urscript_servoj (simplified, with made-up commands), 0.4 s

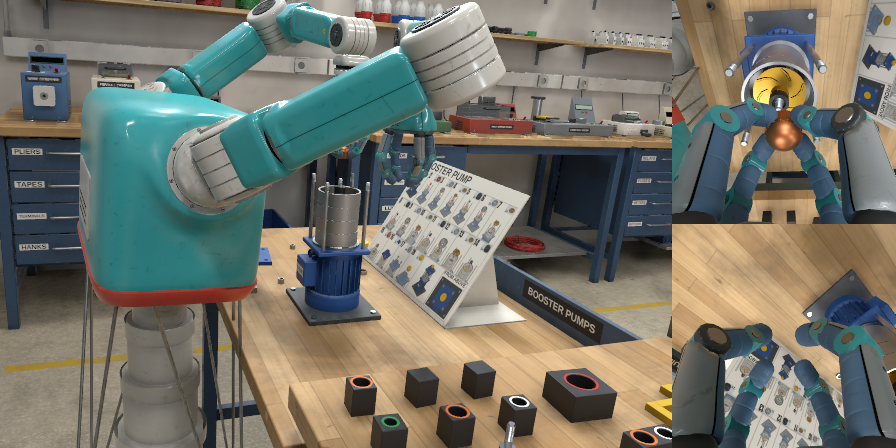R joints 118 74 -83 119 123 -91 -15, 359 -220 310, -1 0 -100, 11 99 0, 28, tips 0 -21 123, 21 0 123, 0 21 123, -20 0 123. L joints 130 33 -86 95 -51 83 121, 347 -18 318, 0 0 -100, 80 60 0, 19, tips 0 16 122, 16 0 122, 0 -16 123, -16 0 123. Torso joints 350. Base. Camera -183 -1047 498, 44 86 -27, 90 -44 7
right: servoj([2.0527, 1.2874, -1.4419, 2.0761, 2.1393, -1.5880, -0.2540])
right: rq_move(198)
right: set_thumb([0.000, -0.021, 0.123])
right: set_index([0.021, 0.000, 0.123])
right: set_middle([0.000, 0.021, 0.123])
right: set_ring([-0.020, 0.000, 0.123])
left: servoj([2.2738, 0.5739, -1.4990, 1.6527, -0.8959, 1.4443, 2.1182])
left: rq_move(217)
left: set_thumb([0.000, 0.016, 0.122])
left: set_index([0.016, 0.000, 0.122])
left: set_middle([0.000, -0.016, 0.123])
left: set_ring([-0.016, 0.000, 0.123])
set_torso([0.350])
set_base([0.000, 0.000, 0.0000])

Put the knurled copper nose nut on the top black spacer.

right: set_ring([-0.021, 0.000, 0.123])
left: servoj([2.2796, 0.5436, -1.4943, 1.6457, -0.8999, 1.4280, 2.1325])
left: rq_move(248)
left: set_thumb([0.000, 0.004, 0.116])
left: set_index([-0.001, 0.000, 0.113])
left: set_middle([0.000, 0.002, 0.113])
left: set_ring([0.002, 0.000, 0.113])
set_base([0.000, 0.000, -0.0002])
